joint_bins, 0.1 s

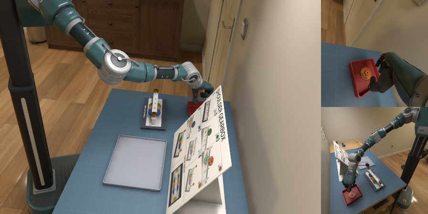R joints 43 41 -49 60 70 -38 -26, 671 -284 75, 11 -3 -99, 88 46 8, 20, tips 16 22 106, 17 71 107, 6 43 74, -10 40 65, -21 39 59. Torso joints 826. Base. Camera 85 -1274 801, 30 77 -57, 94 -32 7

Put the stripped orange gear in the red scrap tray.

122 137 130 146 116 133 141 57 128 128 128 128 128 128 128 128 128 128 128 128 128 128 128 128 128 128 128
